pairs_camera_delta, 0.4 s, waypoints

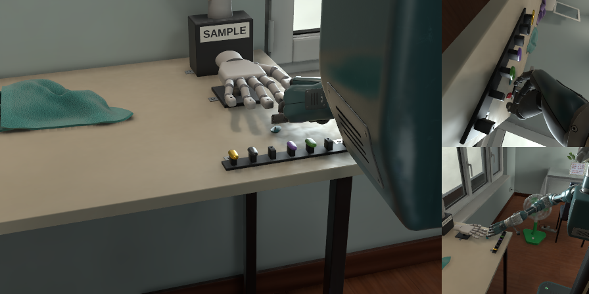R 145 -55 1205, 3 8 100, -100 0 3, 25, tips 18 28 124, 21 91 125, 5 46 118, -9 33 67, -20 34 60. Base. Camera 534, -2 -89 -46

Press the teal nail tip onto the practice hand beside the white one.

position x=+0 y=+10 z=+1 rotation rx=-0.1 ry=-0.5 rz=-0.2 grip=-1 thumb thumb_x=+0 thumb_y=+0 thumb_z=+0 index index_x=+0 index_y=+0 index_z=+0 middle middle_x=+0 middle_y=+0 middle_z=+1 ring ring_x=-1 ring_y=+0 ring_z=+0 little little_x=+0 little_y=+0 little_z=+0 | base forward=+0 left=+0 turn_left=+0.0
